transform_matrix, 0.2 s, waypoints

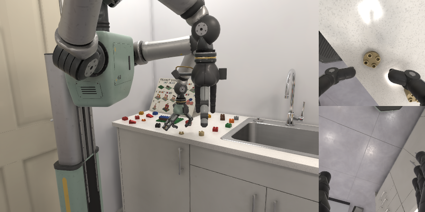R 463 -232 293, 0 0 -100, 0 100 0, 126, tips 0 -75 145, 23 74 147, 0 74 147, -23 74 147. L 314 415 38, 0 0 -100, 86 50 0, 44, tips 0 32 129, 23 -103 129, 0 -30 130, -23 -103 129. Base. Camera 476 -904 468, -21 95 -22, 98 21 -3
right matrix: -1.000 0.001 -0.002 0.463 0.001 1.000 0.000 -0.232 0.002 0.000 -1.000 0.293; gripper: 0.126; thumb: 0.000 -0.075 0.145; index: 0.023 0.074 0.147; middle: 0.000 0.074 0.147; ring: -0.023 0.074 0.147
left matrix: -0.504 0.863 0.003 0.314 0.863 0.504 -0.002 0.415 -0.003 0.001 -1.000 0.038; gripper: 0.044; thumb: 0.000 0.032 0.129; index: 0.023 -0.103 0.129; middle: 0.000 -0.030 0.130; ring: -0.023 -0.103 0.129
base: 0.000 0.000 0.000

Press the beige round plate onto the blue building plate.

right matrix: -1.000 0.001 -0.003 0.463 0.001 1.000 0.000 -0.232 0.003 0.000 -1.000 0.293
left matrix: -0.297 0.955 0.010 0.313 0.955 0.297 -0.002 0.416 -0.005 0.009 -1.000 0.038
